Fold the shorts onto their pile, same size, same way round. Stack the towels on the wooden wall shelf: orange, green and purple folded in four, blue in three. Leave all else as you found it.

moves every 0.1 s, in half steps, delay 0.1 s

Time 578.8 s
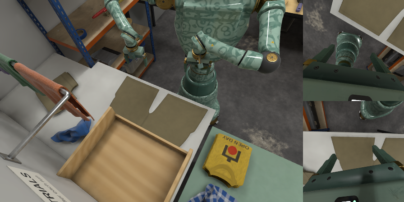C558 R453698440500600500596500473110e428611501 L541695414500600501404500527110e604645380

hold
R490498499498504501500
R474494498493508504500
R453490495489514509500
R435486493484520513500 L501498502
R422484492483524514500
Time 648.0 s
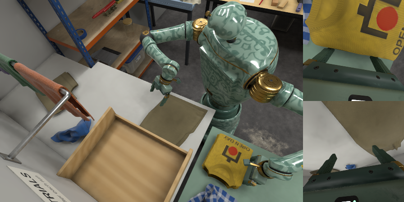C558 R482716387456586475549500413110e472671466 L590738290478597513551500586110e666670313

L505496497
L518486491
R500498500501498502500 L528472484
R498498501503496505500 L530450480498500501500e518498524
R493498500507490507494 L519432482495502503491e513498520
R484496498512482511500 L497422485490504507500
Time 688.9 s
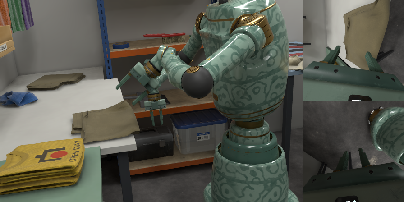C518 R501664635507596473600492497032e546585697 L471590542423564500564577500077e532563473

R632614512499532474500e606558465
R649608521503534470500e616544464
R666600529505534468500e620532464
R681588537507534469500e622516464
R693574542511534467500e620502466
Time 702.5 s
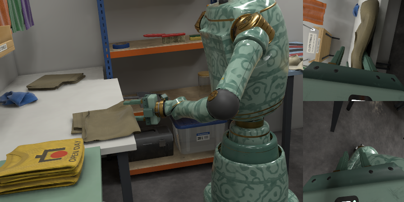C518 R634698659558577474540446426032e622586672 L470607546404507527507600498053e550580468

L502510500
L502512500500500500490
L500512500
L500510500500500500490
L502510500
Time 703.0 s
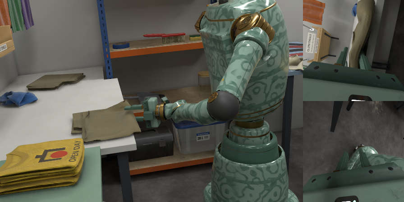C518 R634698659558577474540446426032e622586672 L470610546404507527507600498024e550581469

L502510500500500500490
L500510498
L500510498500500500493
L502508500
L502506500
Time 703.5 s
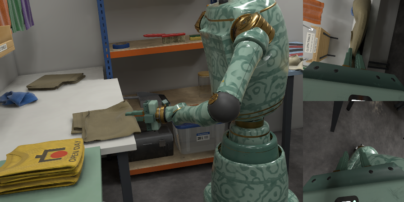C518 R634698659558577474540446426032e622586672 L470613546404507527507600498010e551583470

hold
L500500500500500500497
L500498500500500502495
hold
L500500500
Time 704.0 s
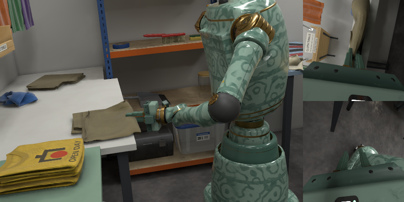C518 R634698659558577474540446426032e622586672 L470613546404506527506600498008e551583470

hold
hold
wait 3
L498486500500500496500
L496472500501500490500
L494456499501500486500e484466482
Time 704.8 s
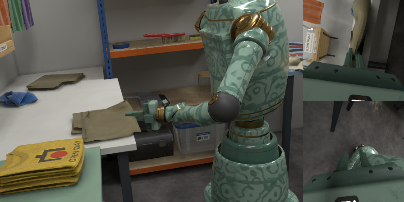C518 R634698659558577474540446426032e622586672 L470611546404508527508600499008e551583470

L492446499502500484500e480458482
L488440499502500480500e480454482
L486438499502500480500e480452484
L486440499504500480500e475448487
L482442498504500480500
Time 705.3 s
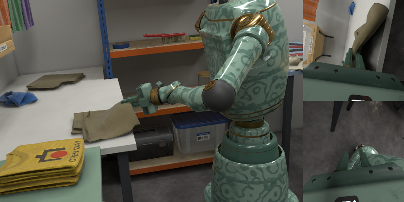C518 R634698659558577474540446426032e622586672 L467597546407523528524597500008e546572465

L478442498504500480500
L476442496504500480500
L474444495504500480500
L474444495504500480500
L474444495504500480500
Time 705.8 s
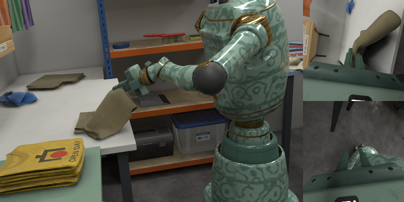C518 R634698659558577474540446426032e621586672 L461583545412538529541591504008e540558463

L474446495502500480500
L472444497502500480500e479434506
L472444497504500482500e481434508
L472444495504500484500
L472446495503500486500
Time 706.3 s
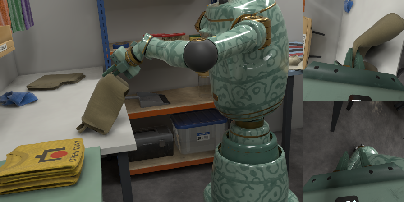C518 R634698659558577474540446426032e622586672 L453569544420552530556583506008e534542465

L470444495501500486500
L470444495501500486500
L470444495504500484500
L470446495504500484500
L468446495503500486500
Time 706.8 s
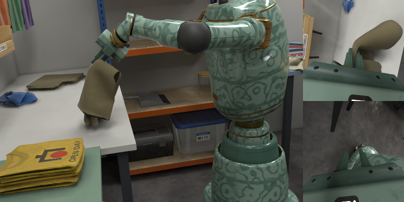C518 R634698659558577474540446426032e622586672 L445555542428562531567574507008e531529469

L470448495501500488500
L476458496501500490500
L482468496501500492500
L490482499
hold
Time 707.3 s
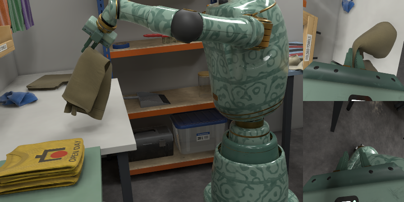C518 R634698659558577474540446426032e622586672 L438544541434568532573567508008e526522476

hold
L502498498
hold
hold
R500498500 L502496500
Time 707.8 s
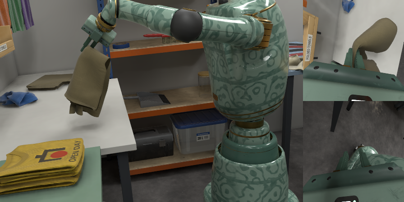C518 R634698659558577474540446426032e622586672 L438544541434568532573568508008e526522476

R500490500e492486521 L502482500e500502504
R498474500e484470543 L504462500e499502510
R500458500e481456552 L506448501e501494514
R502450500e482448552 L504448500e500488516
R504450500e481452548 L500454500e500486518
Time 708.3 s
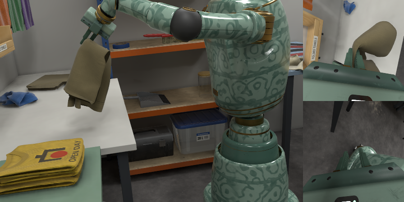C518 R633692659558578475540446426032e619580679 L439536541434568532573568508008e526521477

R504456500e476460542 L498464500e500490518
R504470500e471472529 L498478500e502496516
R506488503e474488519 L498494500e501506510
R504498500 Le500508502
hold
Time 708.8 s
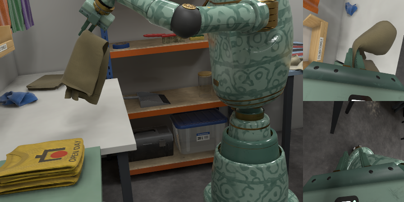C518 R634684659558578475540446426032e613571688 L438530541434568532573568508008e527520481

hold
hold
hold
L510500497502496496500
L519502496505492492500
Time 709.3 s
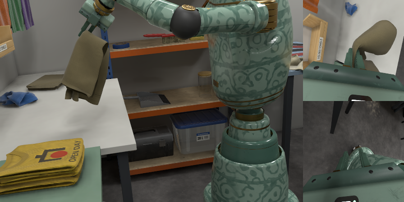C518 R634684659558578475540446426032e613572689 L438531541434568532573567508008e526520481

L531502495505488490500
L539504496505484488500
L543506494507482487500
L543506494507482487500
L543506492507482487500
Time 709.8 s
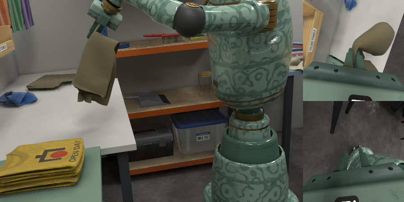C518 R634684659558578475540446426032e613572689 L447532540437573527578559522008e529519478

L543506494507482487500
L543506494507484487500
L543506496507484487500
L541506494507482487500
L543506494507482487500
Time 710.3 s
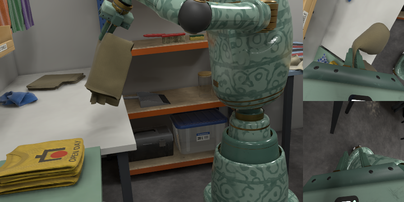C518 R634684659558578475540446426032e613572689 L458535538442578522579548538008e532516473

L543506494507482487500
L543506494507482487500
L543506494507484487500
L543506494507484487500
L543506494507482487500
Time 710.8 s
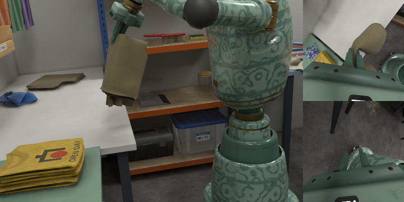C518 R634684659558578475540446426032e613572689 L470537536449584518576535554008e537512469

L543506496507482487500
L543504496507482487500
L543504496507484487500
L535504496505486488500
L526504497505490490500
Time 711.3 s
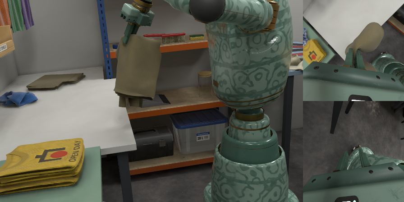C518 R634684659557578475540446426032e613572689 L479539535455588517571524567008e540509466

hold
hold
hold
hold
hold
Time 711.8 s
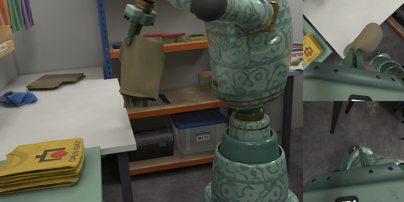C518 R634684659557578475540446426032e613572689 L482539535457589516569521569008e541508466

L502498500500498500500
hold
hold
hold
hold
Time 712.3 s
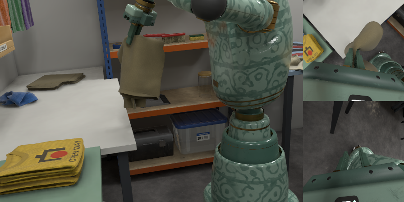C518 R634684659557578475540446426032e613572689 L482540535457589516569521570008e541508466

hold
hold
hold
hold
hold
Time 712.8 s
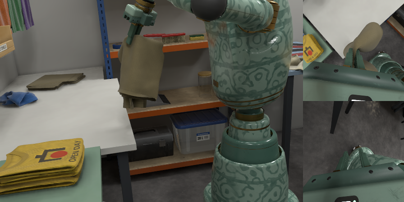C518 R634684659557578475540446426032e613572689 L482540535457589516569521569008e541508466

hold
hold
hold
hold
hold
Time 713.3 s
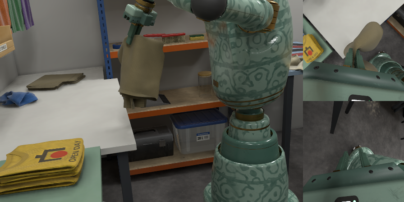C518 R634684659557578475540446426032e613572689 L482540535457589516569521569008e541508466

hold
hold
hold
hold
hold
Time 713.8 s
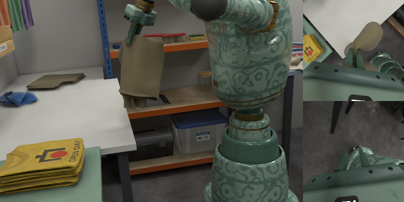C518 R634684659557578475540446426032e613572689 L482540535457589516569521570008e541508466

hold
hold
hold
hold
hold
